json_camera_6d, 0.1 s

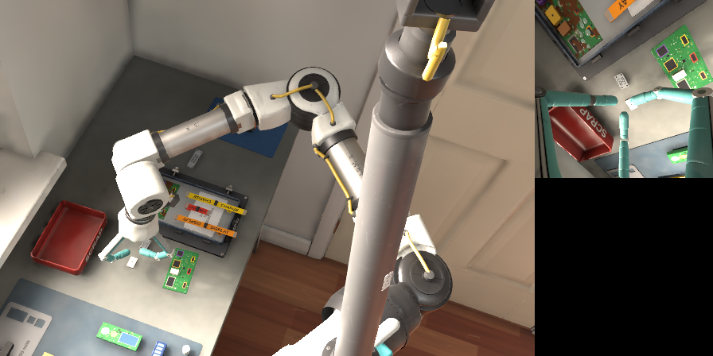R -292 163 1354, -24 49 84, 15 87 -46, 24, tips 0 -18 167, 16 10 167, -16 10 168. Camera 2037, 11 -55 -83
{"arm": {"position": [-0.292, 0.163, 1.354], "rotation": [0.959, -0.015, 0.284, 0.151, 0.873, -0.463], "gripper": 0.024, "thumb": [0.000, -0.018, 0.167], "index": [0.016, 0.010, 0.167], "middle": [-0.016, 0.010, 0.168]}}

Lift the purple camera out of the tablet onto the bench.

{"arm": {"position": [-0.278, 0.112, 1.381], "rotation": [0.957, -0.029, 0.289, 0.172, 0.857, -0.486], "gripper": 0.024, "thumb": [0.000, -0.018, 0.167], "index": [0.016, 0.010, 0.167], "middle": [-0.016, 0.010, 0.168]}}
